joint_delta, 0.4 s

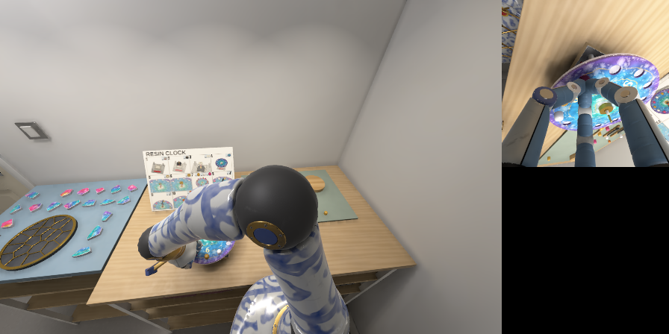R joints -43 17 23 121 -35 45 89, 303 319 94, 30 -6 -95, 95 3 30, 0, tips 0 -6 147, 7 3 146, -7 3 147. Torso joints 530. Base. Camera 22 140 705, 77 -8 -64, -10 -99 0

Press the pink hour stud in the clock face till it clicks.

R504506496509494479501501t500508496i491496496m510495496 T499 B500500500
